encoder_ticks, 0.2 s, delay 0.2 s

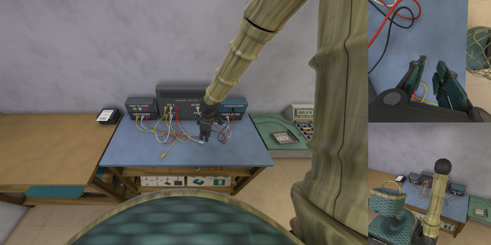R joints 144 0 14 126 -27 -22 151, 576 -125 103, -1 -4 -100, -91 41 0, 26. Torso joints 578. Base. Head 0 46. Camera 131 0 678, 70 0 -72, 0 -100 0
3682,2045,2202,3480,1738,1798,3768,26,578,0,0,2048,2046,2570

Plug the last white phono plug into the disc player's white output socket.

3642,2023,2204,3453,1744,1814,3766,26,578,0,0,2048,2046,2570
